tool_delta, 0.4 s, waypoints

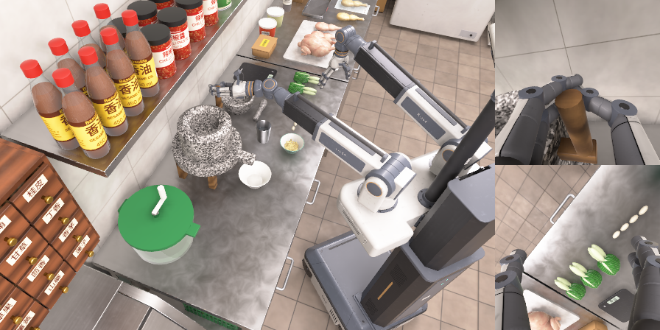R 421 1119 1389, 0 100 0, -92 0 -39, 126, tips 0 -75 146, 12 74 147, -12 74 147. L -140 1003 1193, -98 13 16, 19 24 95, 0, tips 0 -2 139, 12 -2 144, -12 0 145. Camera 1349, 1 79 62, 100 -1 0

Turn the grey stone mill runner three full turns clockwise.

R501501499500500500500 L497495486501500500500t500478486i500517491m500520489
